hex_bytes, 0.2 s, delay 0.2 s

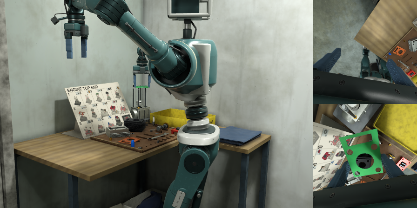R -84 249 2014, 0 100 -1, 99 0 12, 75. L -312 47 1325, 0 100 0, 24 0 97, 110. Base. Camera 1330, 0 18 98, 100 -2 0

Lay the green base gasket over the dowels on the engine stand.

9477AD7B6805806AA267B800800800800800800000800800800
